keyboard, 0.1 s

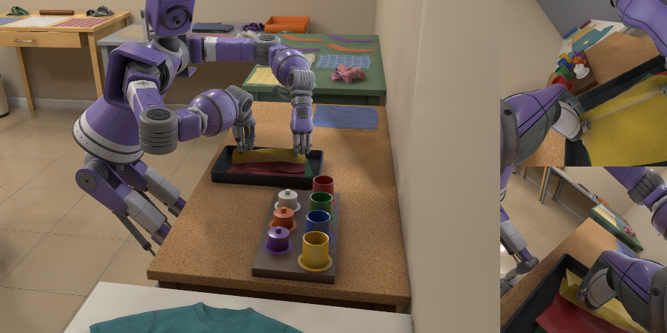R -43 667 1501, 0 100 0, 18 0 98, 0, tips 17 37 122, 17 52 125, 3 43 124, -13 47 122. L 132 668 1469, 0 100 0, 1 0 100, 0, tips 18 -43 121, 21 -56 124, 4 -42 123, -13 -47 122. Base. Camera 1541, -1 44 90, 100 2 0

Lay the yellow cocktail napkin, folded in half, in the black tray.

R> a1 f4 s5 L> f4 s3
